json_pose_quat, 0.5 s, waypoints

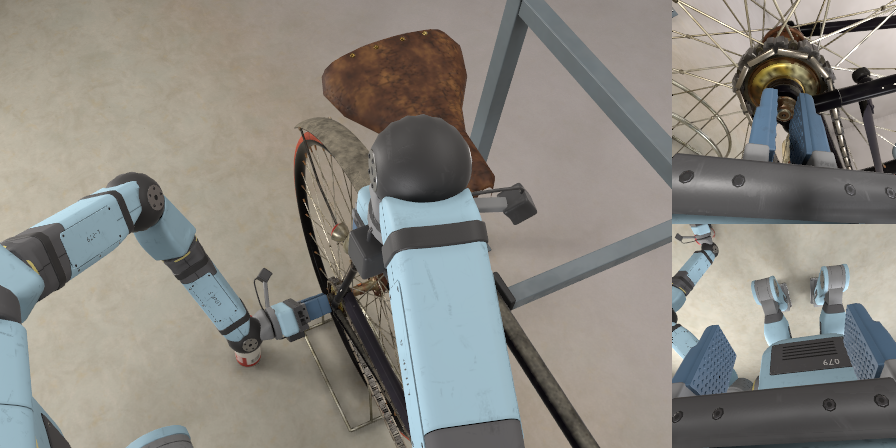R 511 23 1146, 0 0 -100, 0 -100 0, 94. L 610 400 372, 100 0 0, 0 -64 77, 15. Camera 299 -262 1751, 25 50 -83, 91 -42 3
{"right": {"position": [0.511, 0.023, 1.146], "rotation": [0.000, 1.000, 0.000, 0.000], "gripper": 0.094}, "left": {"position": [0.610, 0.400, 0.372], "rotation": [0.300, 0.640, 0.302, 0.640], "gripper": 0.015}}

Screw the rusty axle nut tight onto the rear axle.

{"left": {"position": [0.609, 0.400, 0.372], "rotation": [0.299, 0.641, 0.301, 0.640], "gripper": 0.030}}
